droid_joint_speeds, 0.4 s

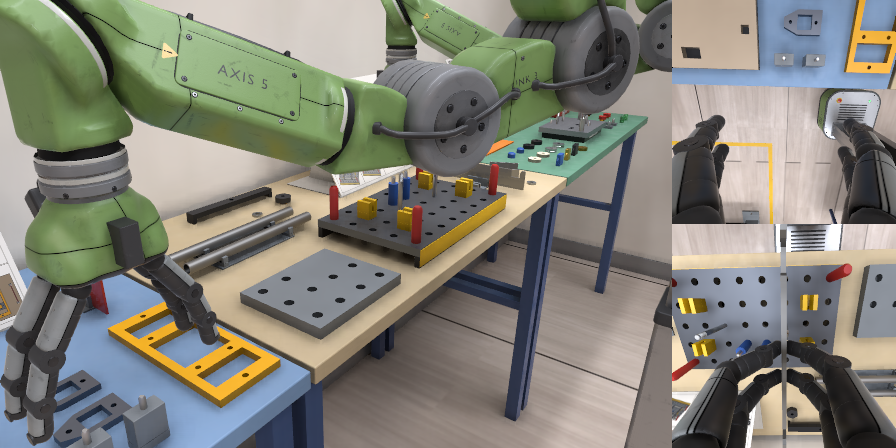R joints -4 -23 82 55 116 152 31, 473 -170 1064, 1 -1 -100, 0 100 -1, 0, tips 19 -7 146, 18 7 146, -18 7 146, -18 -8 146. L joints 66 -14 77 48 58 -145 82, 255 586 1053, 0 0 -100, 0 -100 0, 126, tips 18 74 147, 18 -74 147, -18 -74 147, -18 74 147. Torso joints 846. Base. Camera -111 759 1322, 58 -72 -38, -78 -63 -1

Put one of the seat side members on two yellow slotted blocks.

[-0.30, 0.02, -0.45, 0.22, 0.36, -0.45, 0.67, 1.00, 0.000, 0.000, 0.000, 0.000, 0.000, 0.000, 0.000, 0.000, 0.000, 0.000, 0.000, 0.000, 0.00, -0.02, 0.08, -0.07, -0.01, 0.01, -0.01, 0.00, 0.000, 0.000, 0.000, 0.000, 0.000, 0.000, 0.000, 0.000, 0.000, 0.000, 0.000, 0.000, -0.008, 0.000, 0.000, 0.000]
